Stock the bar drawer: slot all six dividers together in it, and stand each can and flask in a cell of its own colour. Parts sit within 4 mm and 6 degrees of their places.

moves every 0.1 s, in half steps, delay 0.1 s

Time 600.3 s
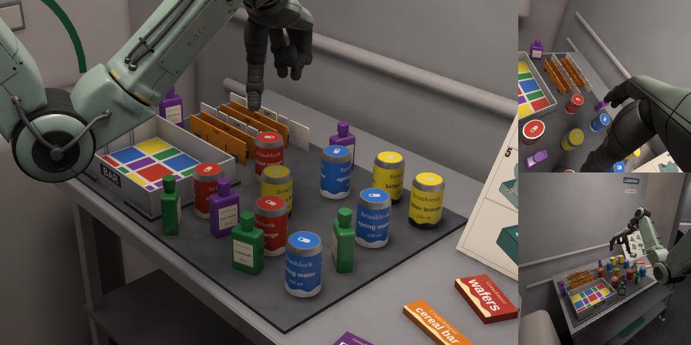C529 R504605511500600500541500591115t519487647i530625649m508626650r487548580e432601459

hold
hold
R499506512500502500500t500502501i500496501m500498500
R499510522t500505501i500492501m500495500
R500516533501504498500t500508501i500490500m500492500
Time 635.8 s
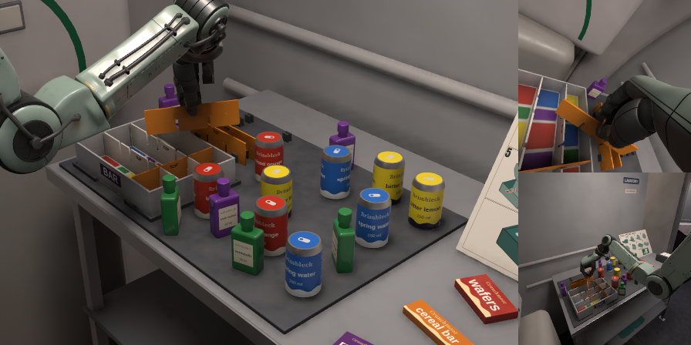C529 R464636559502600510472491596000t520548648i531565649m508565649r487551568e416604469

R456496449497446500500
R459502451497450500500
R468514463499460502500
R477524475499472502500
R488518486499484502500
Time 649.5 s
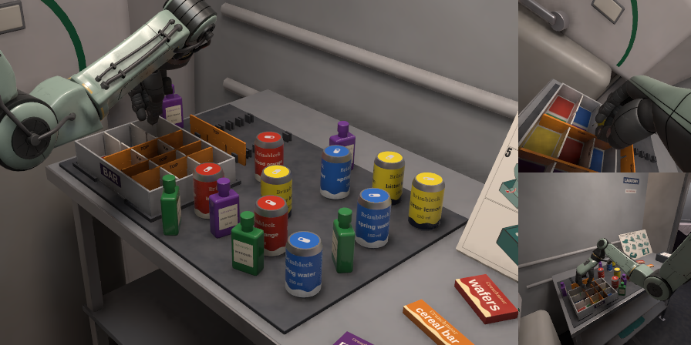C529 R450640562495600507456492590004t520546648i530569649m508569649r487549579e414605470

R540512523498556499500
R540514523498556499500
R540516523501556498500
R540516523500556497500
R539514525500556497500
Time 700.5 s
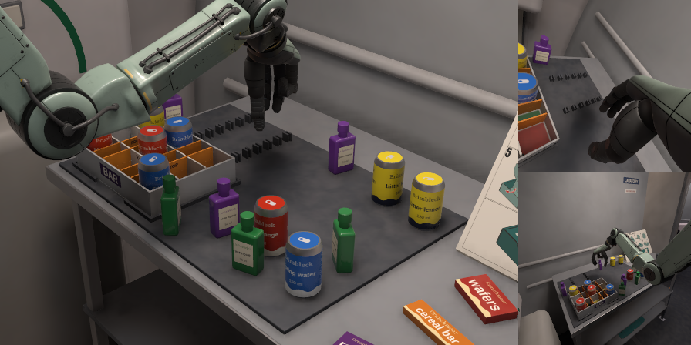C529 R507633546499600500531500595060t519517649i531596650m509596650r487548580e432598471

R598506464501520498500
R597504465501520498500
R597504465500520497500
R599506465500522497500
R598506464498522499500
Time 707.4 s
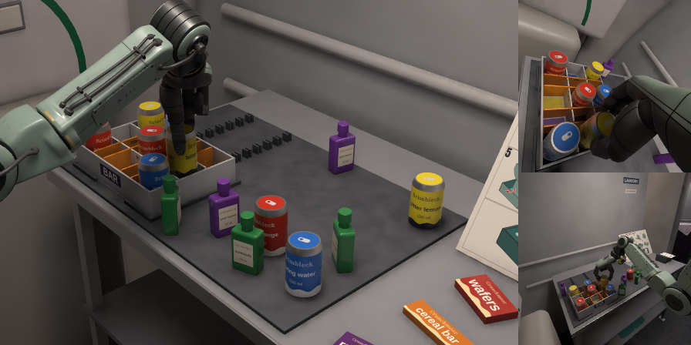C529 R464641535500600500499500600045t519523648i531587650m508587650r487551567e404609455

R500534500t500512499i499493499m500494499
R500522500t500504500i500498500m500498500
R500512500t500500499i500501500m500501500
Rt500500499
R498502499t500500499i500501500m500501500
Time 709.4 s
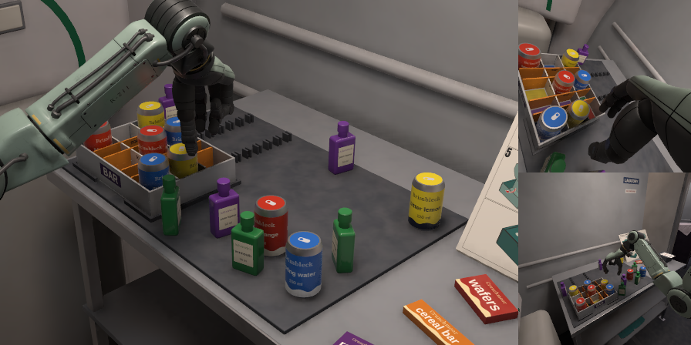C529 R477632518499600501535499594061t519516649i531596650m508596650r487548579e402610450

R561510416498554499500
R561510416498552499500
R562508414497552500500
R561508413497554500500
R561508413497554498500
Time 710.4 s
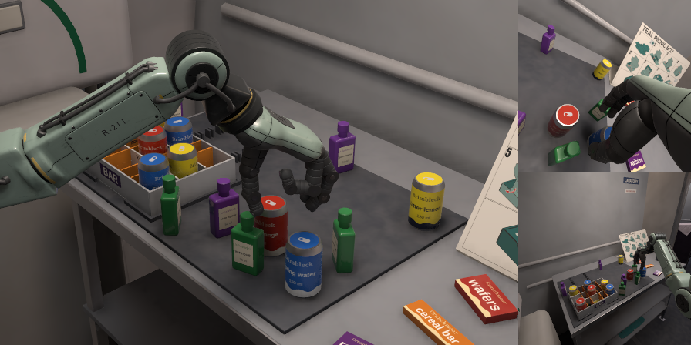C529 R510636471500600501598500521061t519516649i531596650m508596650r487548579e403610446

R531504459498526499500
R517502478498514499500
hold
hold
hold
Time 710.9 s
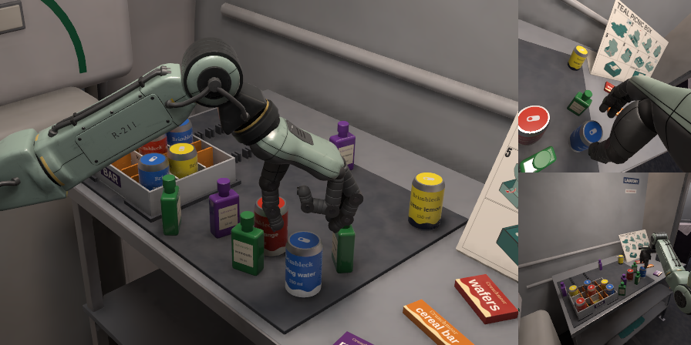C529 R514636465500600500600500509061t519516649i531596650m508596650r487548579e405610446

R499518502
R500538503
R502548501
R500550500t500502500i499498500m500498500
R498540499t500505500i499495500m500495500
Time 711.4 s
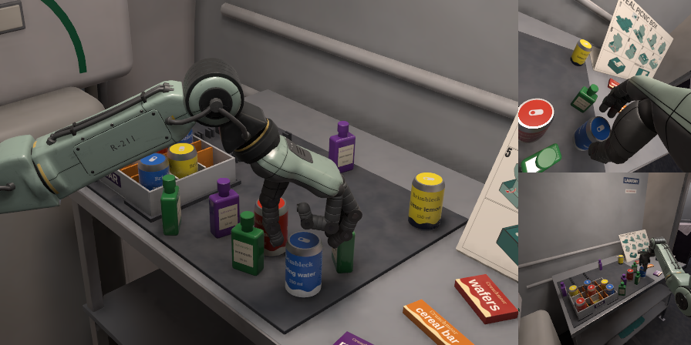C529 R514646466500600500600500509060t519517649i531596650m508596650r487548579e402610446

R498526499i500495500m500495500
R500512500t500505500i500495500m500494500
Rt500504500i500494500m500494500
Rt500504500i500494500m500494500
Rt500500499i500499500m500499500
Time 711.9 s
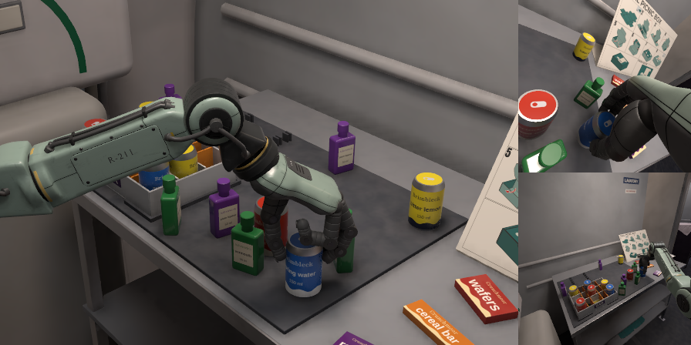C529 R514650466500600500600500509048t519521649i531588650m508588651r487548579e401610446

Rt501506499i500498499m500498499r500500499
Rt501513498i499495499m500495498r500500497
Rt501517498i499493499m500493498r500500496
Ri499493499m500493498
Rt501516497i499491498m500492497r500500497
Rr500500497
R499486502m500492498r500500497
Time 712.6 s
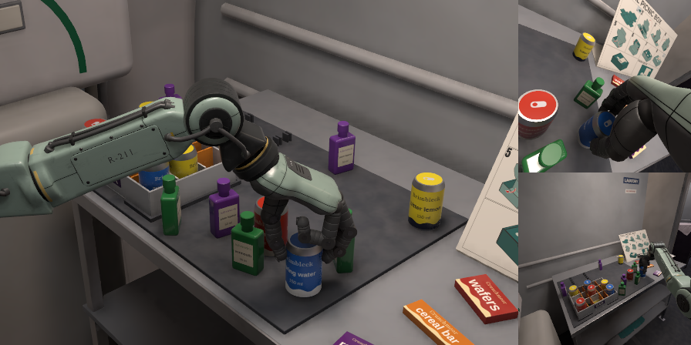C529 R514650466500600500600500509045t519523649i531588650m508587650r487548575e401610446

R498462503r500501497
R492434511500496500500i499492499r500501497
R483414522500490500500
R473410535500484500500r500501497
R464416548499478502500
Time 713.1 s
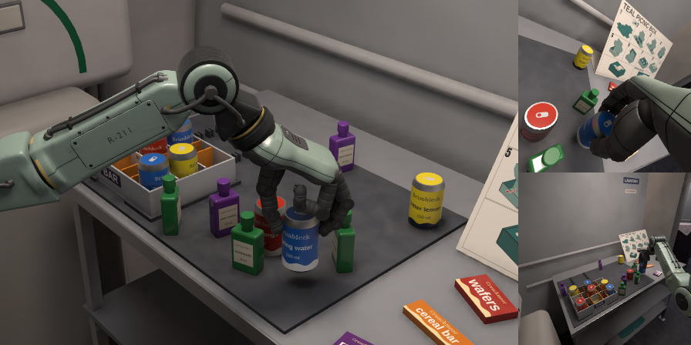C529 R511634469501600500599499514045t519523649i531587650m508587650r487549570e404610446

R457434557499474502500
R451460565500470503500r500502499
R443482572502466501500
R438494579502462501500
R434498583502462501500
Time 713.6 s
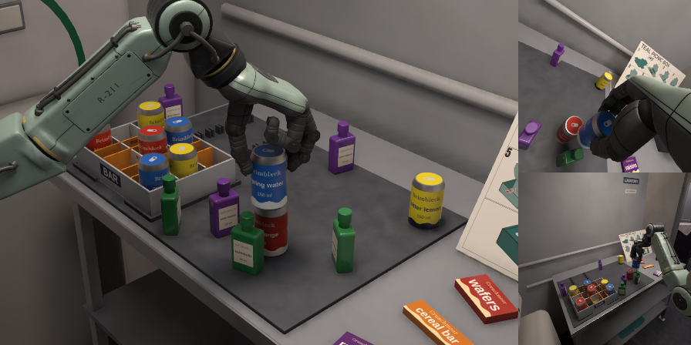C529 R498622486501600500592499540045t519523649i531587650m508587650r487552567e402610448

R435500586502462501500
R435502586500460503500
R436500585502460501500
R436500585502460501500
R435500586502462501500
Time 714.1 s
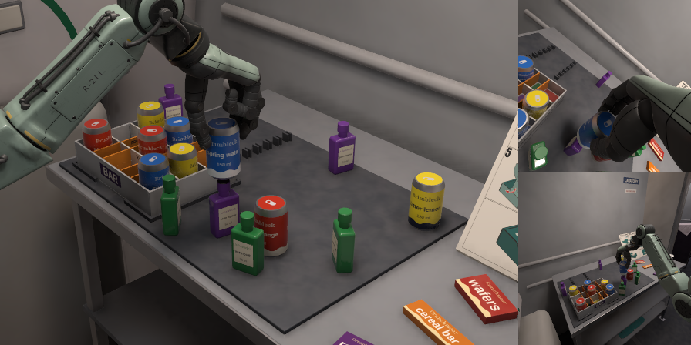C529 R480622510501600500571500571045t519523649i531587650m508587650r487552567e399610449

R435502586502462501500
R436502585502460501500
R436502585502460501500
R434502583502462501500
R433502585502462501500
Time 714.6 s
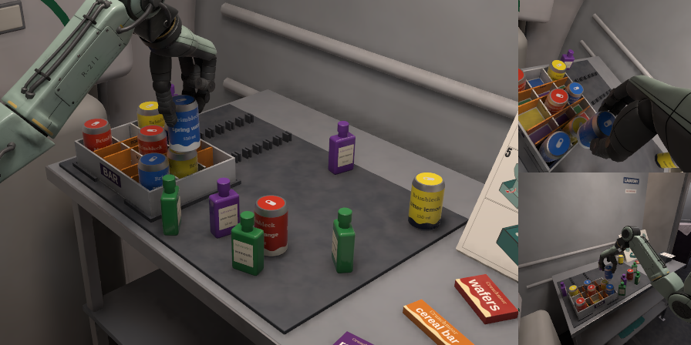C529 R463623533501600499541500591045t519523649i531587650m508587650r487552567e401610454

R435502586502460501500
R435502586502460501500
R435502586502462501500
R436502585500462503500
R434502583500462503500
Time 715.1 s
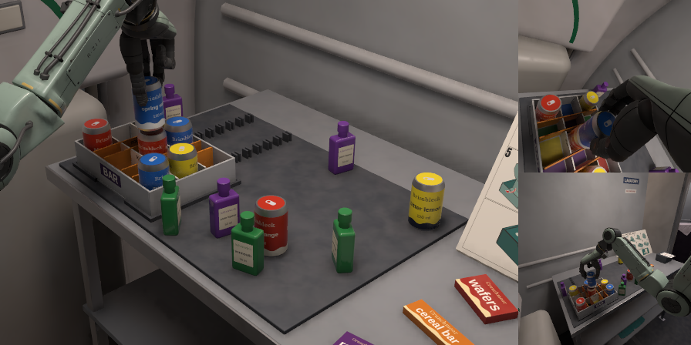C529 R445624556501600499505501600045t519523649i531587650m508587650r487552567e405607466

R443500572502466501500
R458500556502474501500
R475500533503484502500
R489498514
hold
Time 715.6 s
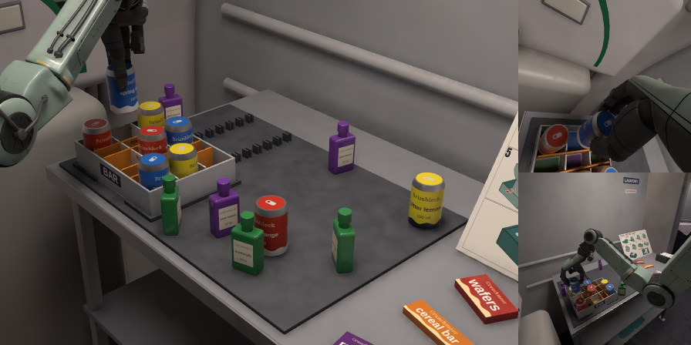C529 R433624571500600500481500598045t519523649i531587650m508587650r487552567e407605475

hold
hold
R500512500
R500528497500500503500
R500544497
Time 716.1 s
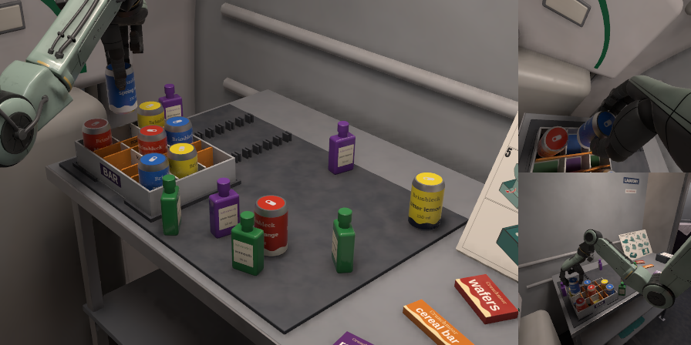C529 R433626571500600500481500598045t519523649i531587650m508587650r487552567e406605474

R500552497
R500548500500500500500
R499542502
R498542499
R498544499
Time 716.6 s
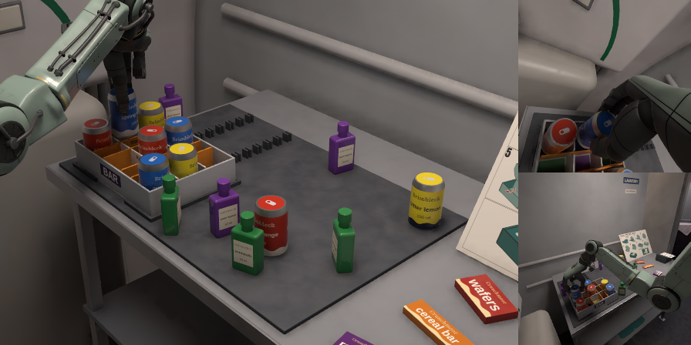C529 R433639571498600500481500598045t519523649i531587650m508587650r487552567e404607470

R500540500
R500534500t500512499i500494499m500494499
R500524500t500504500i500498500m500498500
R500514500t500499500i500501500m500501500
hold
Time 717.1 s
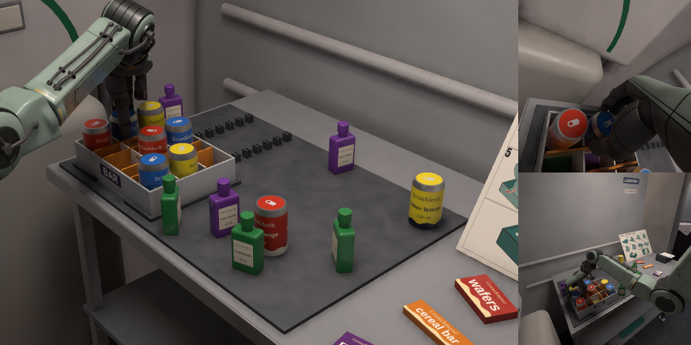C529 R433648571498600500481500598046t519522649i531588650m508588650r487552567e404607468

R500502497i500501500m500501500
Rt500499500i500501500m500501500
Rt500497500i500503500m500503500
Rt500493500i499508500m500508500r500499503
R500500500t500495500i500506500m500507500r500499506
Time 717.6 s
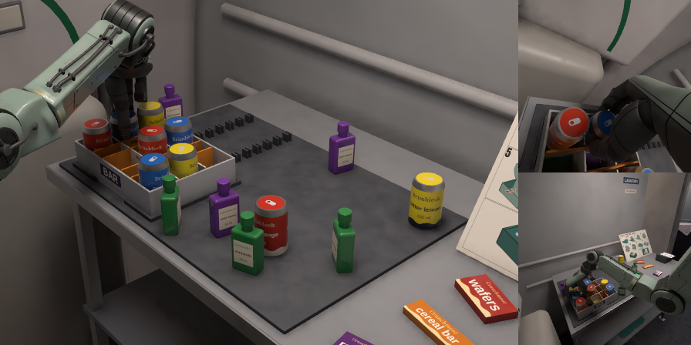C529 R433649571499600500481500598055t519519649i531592650m508592650r487552568e403607468

Rt500498500m500504500r500499506
R500492500r500499507
R500466500m500499500r500499506
R501438498r500498505
R511426488500508500500
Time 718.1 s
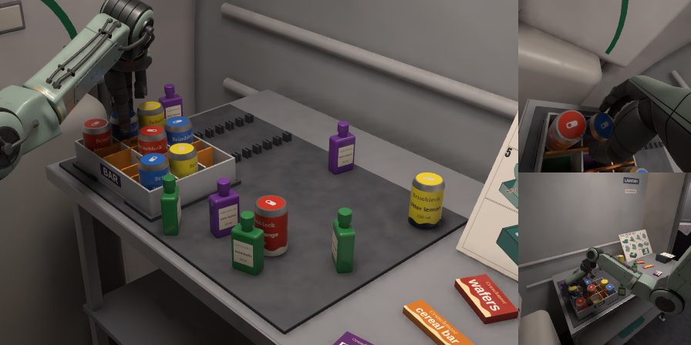C529 R433642571499600500481499598061t519516649i531596650m508596650r487549578e404607469

R522432474499516502500
R539458455499528502500
R555484437498542499500
R565500424498550499500
R571506416498554499500
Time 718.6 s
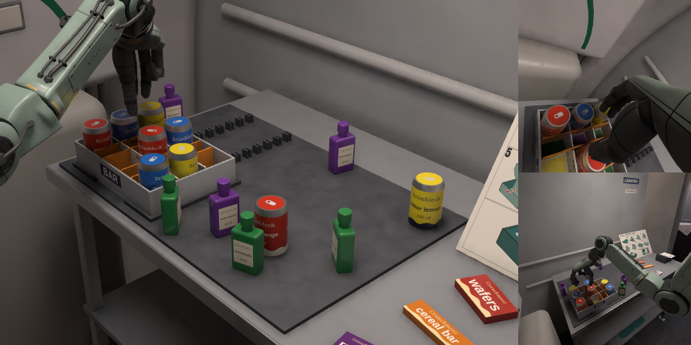C529 R445632557499600501513500599060t519516649i531596650m508596650r487548579e402609461

R575508414498554499500
R574508416498556499500
R574508416498556499500
R574508416498554499500
R574508416497554498500
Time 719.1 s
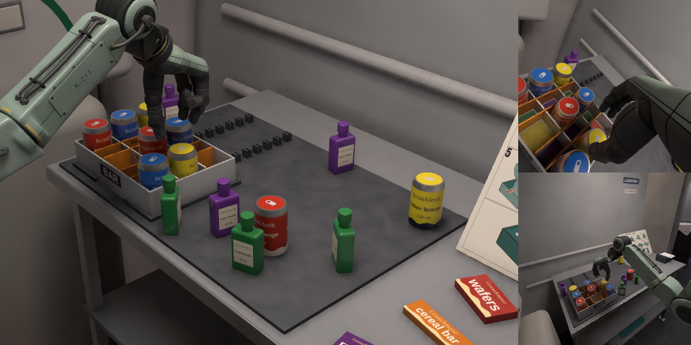C529 R466633534498600501561500580060t519516649i531596650m508596650r487548579e396611450

R575508414497556498500
R575508414497556498500
R574508416497556498500
R574508416498556499500
R574508416498554499500
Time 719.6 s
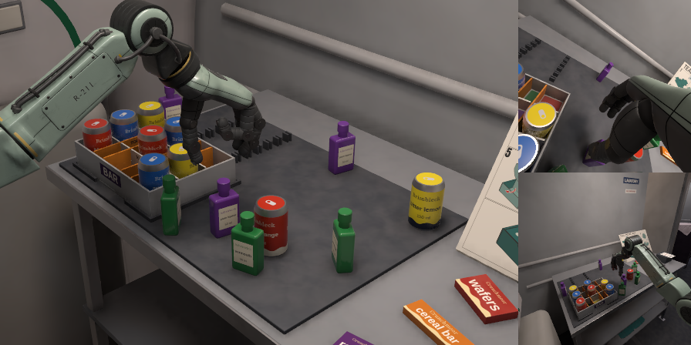C529 R486635510499600501593501538060t519516649i531596650m508596650r487548579e396611448

R574508416497554498500
R569506422497552498500
R554504438497540498500
R537504458496528499500
R518502479
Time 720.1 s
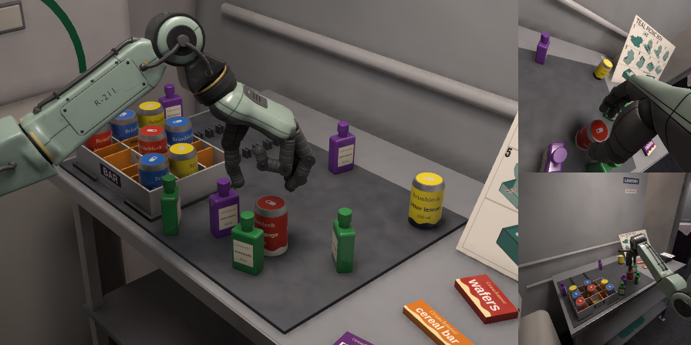C529 R502636492499600500600501498060t519516649i531596650m508596650r487548579e401610450

R505502494498504499500
hold
hold
R500518500
R502536501
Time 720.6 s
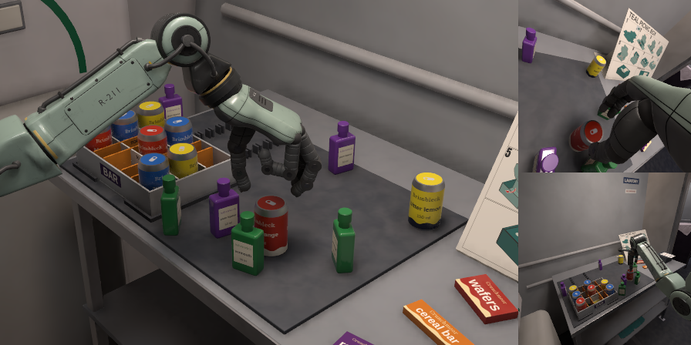C529 R503638491500600500600500496060t519516649i531596650m508596650r487548579e401610450

R500548500
R500550500t500502500i500498500m500497500
R500540500t500505500i500494500m500494500
R500526500
Rt500505500i500494500m500494500
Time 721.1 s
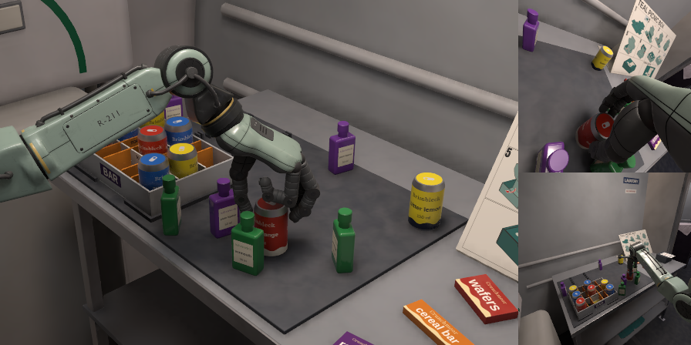C529 R503649491500600500600500496052t519520649i531591650m508591650r487548579e398611448

Rt500504500i500494500m500494500
R500500500t500499500i500494500m500494500
Rt500501499i500498499m500498499
Rt501508499i499497499m500497498r500500499
Rt501515498i499496499m500496498r500500496
Rt501518498i499493499m500493498
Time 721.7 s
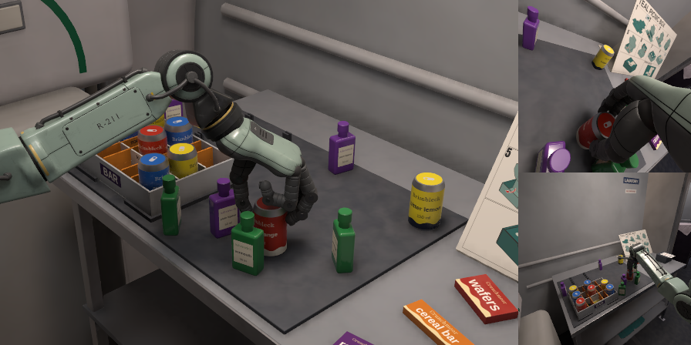C529 R503650491500600500600500496047t519521649i531587650m508587650r487548579e398611448

Rr500500496
R499496502i499491499m500491498r500500497
R498476503r500500497
R498452506r500501497
R494426515
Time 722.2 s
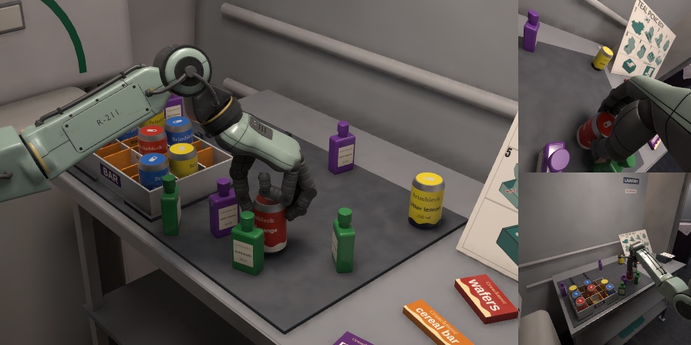C529 R502644492500600500600500496045t519522649i531586650m508587650r487549572e399610449

R487414528i499492498r500501497
R479426544
R471446558500502500500r500501497
R463464575
R458476586
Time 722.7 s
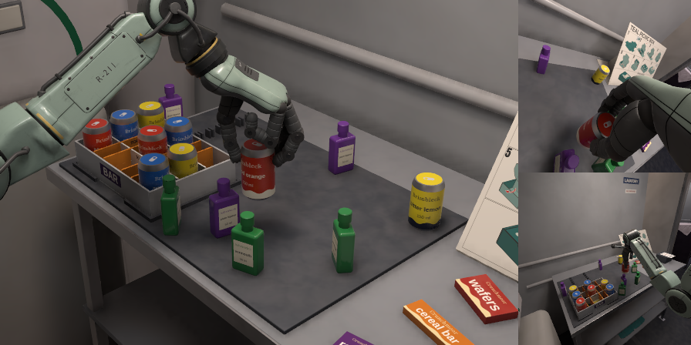C529 R496627505501600500600499495045t519522649i531586650m508587650r487550568e404609455

R457478590t502517497r500501499
R455480589500502503500
R455480589
R458480589
R458484586500502500500
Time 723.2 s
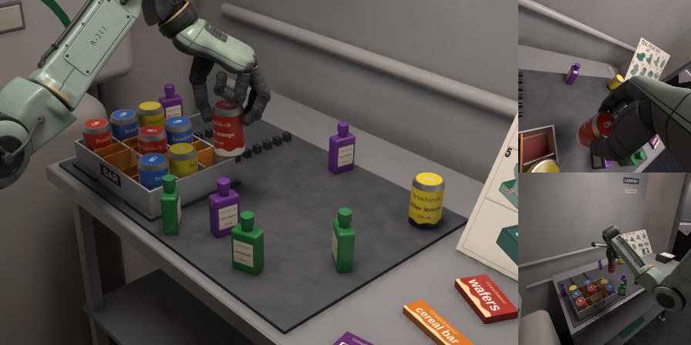C529 R483622530500600500600500494045t519522649i531586650m508587650r487551567e408607468

R460492580
R467508563
R480518543
R490514520
hold
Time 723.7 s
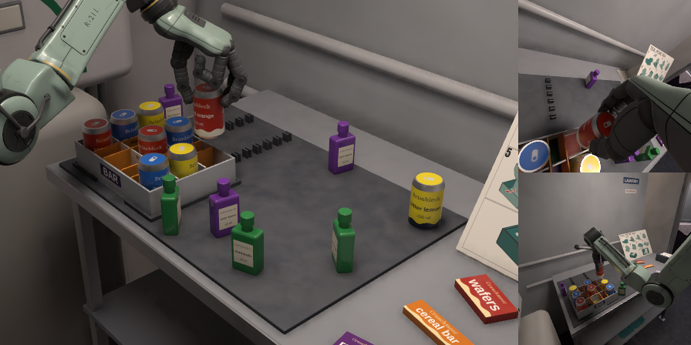C529 R476624545500600499600499493045t519522649i531586650m508587650r487551567e407604476

hold
hold
R500512500502500501500
R500528500503500502500
R500542500
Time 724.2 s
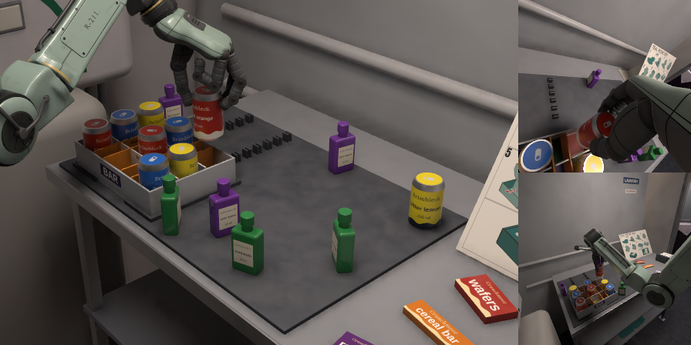C529 R476627545499600500600501493045t519522649i531586650m508587650r487551567e407605474

R501548498
R498548499
R498540499
R500542500
R500546500
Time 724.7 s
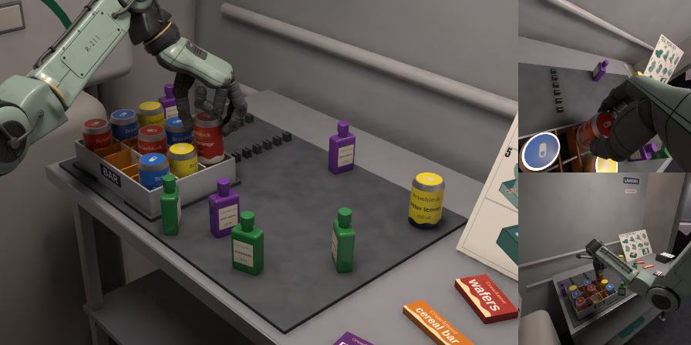C529 R476640545499600501600501493045t519522649i531586650m508587650r487551567e405606471

R498540499
R498532499t501512498i499494499m500494498
R500522500t500504500i500498500m500498500
R500514500500500500500t500499500i500501500m500501500
R500506500
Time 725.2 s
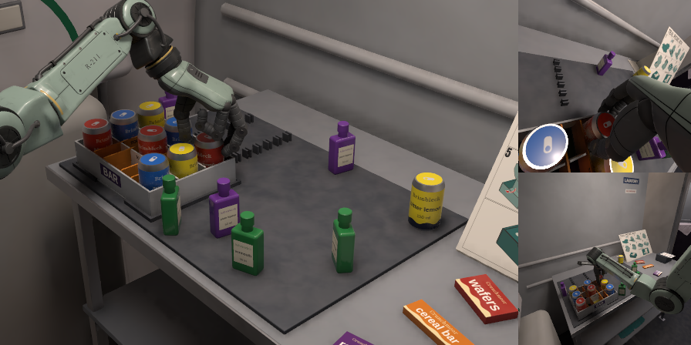C529 R476648545499600501600501493047t519521649i531587650m508587650r487551567e404607469

Ri500501500m500501500
Rt500499500i500501500m500501500
Rt500497500i500503500m500503500
Rt500494500i500508500m500507500r500499503
Rm500507500r500497507
Rt500499500r500498509
R500494500
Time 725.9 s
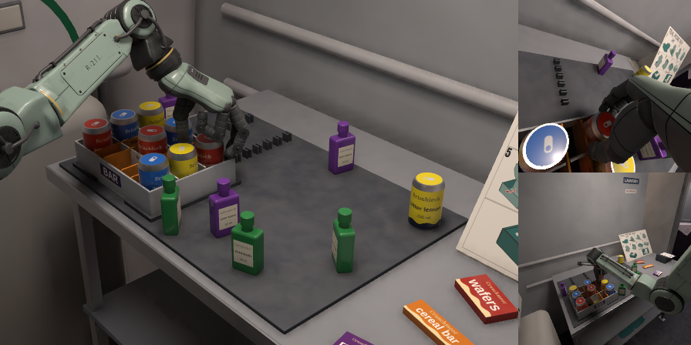C529 R476649545499600501600501493061t519515649i531595650m508595650r487549572e404607469

R500470500r500500505
R503444500
R512428497r500500502
R527430491500498500500r500500501
R553454480500494500500
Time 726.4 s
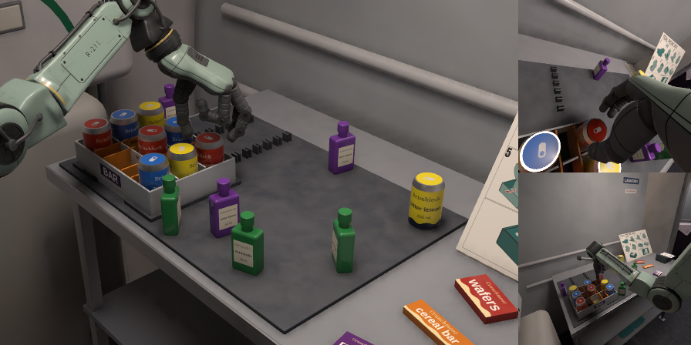C529 R478636544499600501600501493061t519516649i531596650m508596650r487549579e407606472

R576480470499494502500
R589496465500494500500
R593504463498494499500
R596506462498492499500
R595506464501492498500
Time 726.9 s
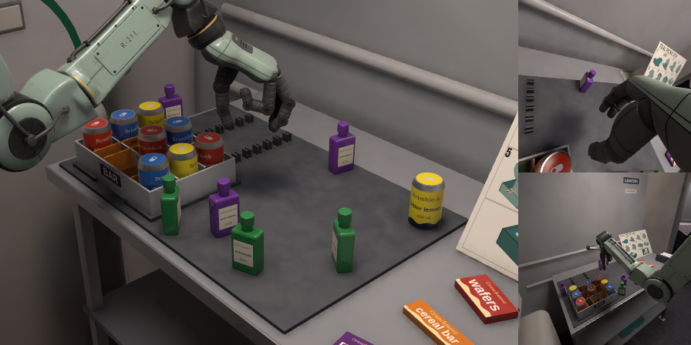C529 R500632536498600500600502499061t519516649i531596650m508596650r487549579e417603472

R595506461501494498500
R595506461500494497500
R596506462500492497500
R596506462500492497500
R596506462501494498500
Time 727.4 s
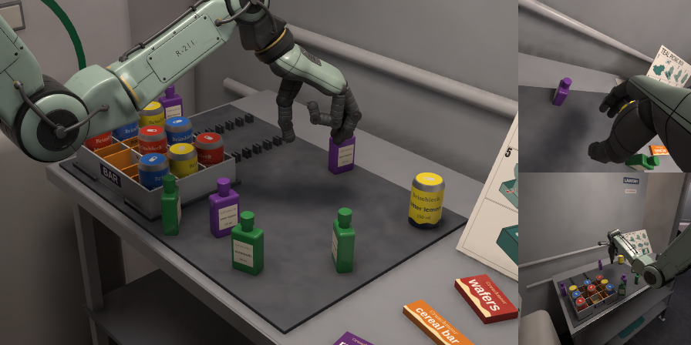C529 R527634525499600500600501507061t519516649i531596650m508596650r487549579e431598471

R595506464501494498500
R595506464500492497500
R595506464500492497500
R595506464502492497500
R589504465502494497500
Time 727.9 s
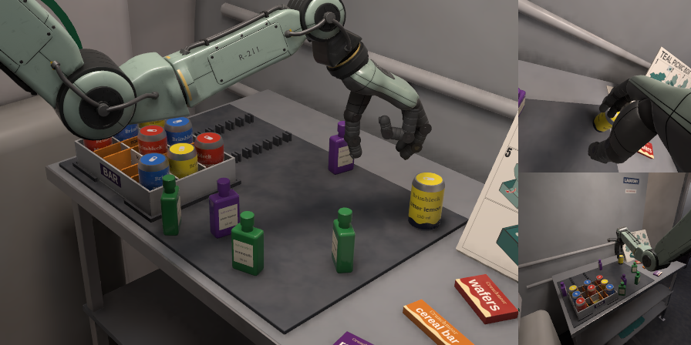C529 R553636515499600500599501514061t519516649i531596650m508596650r487549579e449588470

R572504472500496497500
R550502480500496497500
R524502491
hold
hold
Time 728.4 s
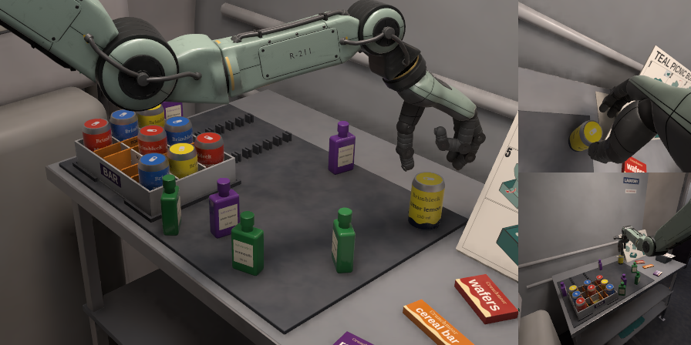C529 R568636509499600500598501518061t519516649i531596650m508596650r487549579e458581469

hold
hold
hold
hold
R500500503
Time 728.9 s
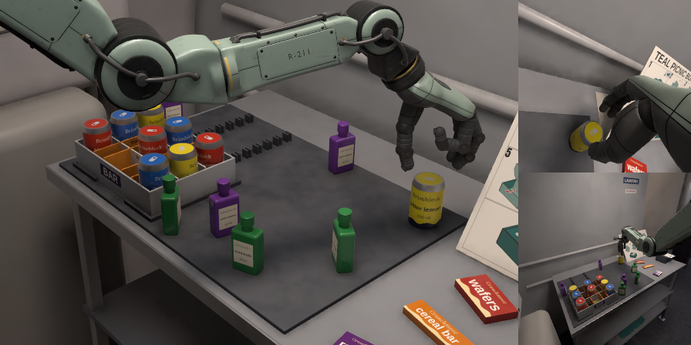C529 R568636509500600500598500518061t519516649i531596650m508596650r487549579e458581469

hold
hold
R500502500
R498518499
R498534499
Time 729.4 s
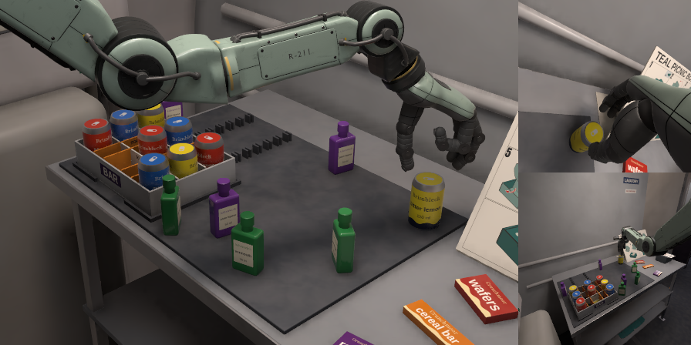C529 R568638509500600500598500518061t519516649i531596650m508596650r487549579e458581469

R498548499
R500550500t500502500i500498500m500497500
R500540500t500505500i500494500m500494500
R500524500
R500510500t500505500i500494500m500494500
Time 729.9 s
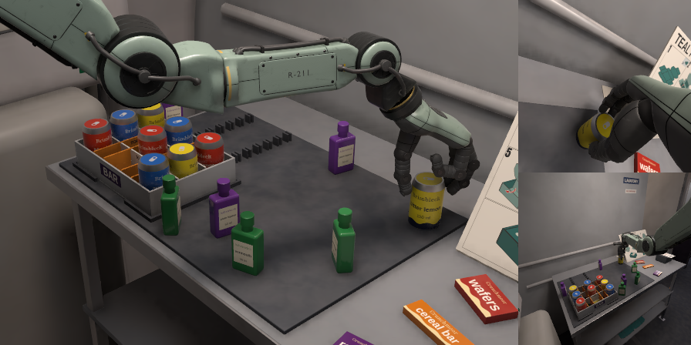C529 R568649509500600500598500518052t519520649i531591650m508591650r487549579e459580470

Rt500505500i500494500m500494500
Rt500499500i500494500m500494500
Rt500501499i499498499m500498499
Rt501508498i499497499m500497498r500500499
Rt501516498i499496499m500496498r500500496
Rt501518497i499493499m499493498
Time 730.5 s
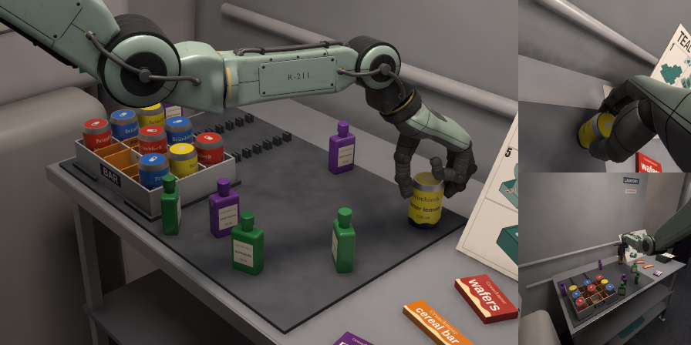C529 R568650509500600500598500518047t520521648i531587650m508587650r487549579e459580470

Rr500500496
Ri499491499m500491498r500500497
Rr500500497
Rr500501497
R500498500
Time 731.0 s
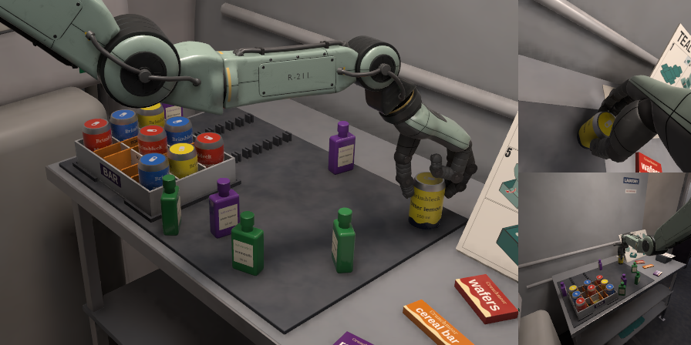C529 R568650509500600500598500518045t520523648i531587650m508587650r487549573e459580470

Ri499492498r500501497
hold
Rr500501497
hold
R497484500
